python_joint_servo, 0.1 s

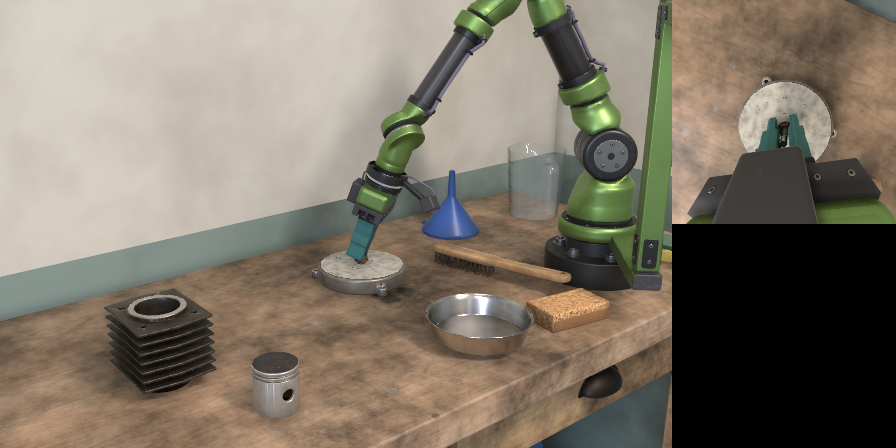R joints -3 21 12 124 -44 24 52, 402 67 53, 34 -6 -94, -18 -98 0, 16. Camera 250 1325 509, 14 -94 -31, -99 -14 -2
arm.servo_j([-0.057, 0.372, 0.206, 2.163, -0.767, 0.413, 0.910])
arm.gripper.move(0.016)

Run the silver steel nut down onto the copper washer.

arm.servo_j([-0.059, 0.374, 0.206, 2.160, -0.767, 0.415, 0.912])
arm.gripper.move(0.040)
